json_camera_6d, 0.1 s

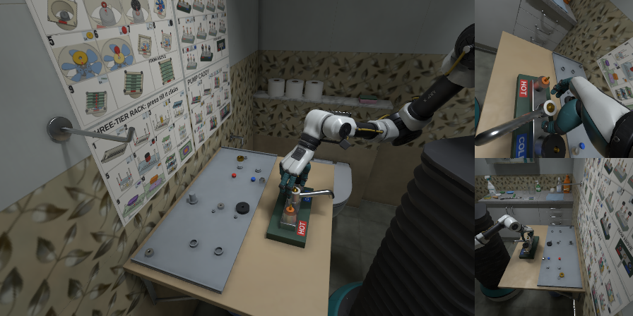R 188 98 781, 3 84 55, -77 37 -52, 63, tips 15 8 124, 24 86 126, 7 86 126, -10 41 64, -22 40 58. Base. Camera 638, -3 -84 -55
{"arm": {"position": [0.188, 0.098, 0.781], "rotation": [0.638, 0.405, -0.655, -0.769, 0.370, -0.521], "gripper": 0.063, "thumb": [0.015, 0.008, 0.124], "index": [0.024, 0.086, 0.126], "middle": [0.007, 0.086, 0.126], "ring": [-0.010, 0.041, 0.064], "little": [-0.022, 0.040, 0.058]}, "base": [0.000, 0.000, 0.000]}

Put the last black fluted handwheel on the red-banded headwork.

{"arm": {"position": [0.174, 0.085, 0.775], "rotation": [0.590, 0.426, -0.686, -0.806, 0.351, -0.476], "gripper": 0.063, "thumb": [0.015, 0.008, 0.124], "index": [0.024, 0.086, 0.126], "middle": [0.007, 0.085, 0.126], "ring": [-0.010, 0.041, 0.066], "little": [-0.022, 0.040, 0.059]}, "base": [0.000, 0.000, 0.000]}
